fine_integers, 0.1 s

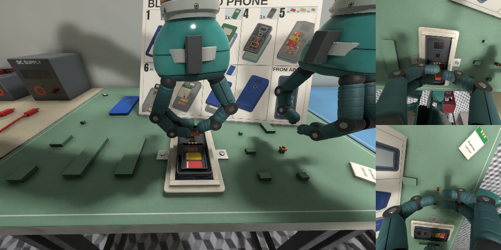R 421 -100 59, 0 0 -100, -87 -49 0, 12, tips 0 -15 129, 12 14 130, -12 14 131. L 364 66 54, -1 -6 -100, 34 -94 5, 5, tips 0 13 130, 12 -6 129, -12 -13 131. Base. Head 17 34. Camera 192 25 188, 79 24 -56, 29 -96 0
42081,-9993,5857,-27147,15785,37,1245,0,-1521,12922,1151,1424,13020,-1152,1444,13072,36363,6575,5389,30385,5248,-314,537,0,1310,12987,1152,-600,12923,-1151,-1274,13089,0,0,0,2909,5993

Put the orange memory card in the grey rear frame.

42130,-9972,5942,-27133,15763,40,1280,0,-1511,12933,1151,1448,13025,-1151,1434,13079,36339,6733,4387,31270,2902,-80,0,0,1067,12779,1152,-620,12882,-1152,-796,12824,5,-6,4,2905,5993
